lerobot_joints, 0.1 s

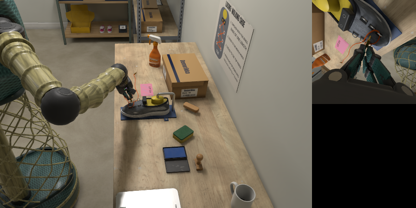R joints 83 97 73 132 -109 -45 -38, 514 -437 120, 39 24 -89, -91 25 -33, 6. Torso joints 781. Base. Camera -182 -1414 1032, 53 57 -63, 75 -66 4
{"j1.pos": 83.4, "j2.pos": 96.6, "j3.pos": 73.1, "j4.pos": 132.0, "j5.pos": -109.4, "j6.pos": -45.1, "j7.pos": -38.4, "grip.pos": 5, "t1.pos": 780.9, "forward.pos": 0.0, "left.pos": 0.0, "turn_left.pos": 0.0}

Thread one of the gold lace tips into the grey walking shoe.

{"j1.pos": 83.2, "j2.pos": 97.7, "j3.pos": 72.4, "j4.pos": 132.4, "j5.pos": -112.1, "j6.pos": -42.9, "j7.pos": -37.0, "grip.pos": 0, "t1.pos": 780.9, "forward.pos": -0.1, "left.pos": 0.0, "turn_left.pos": 0.0}
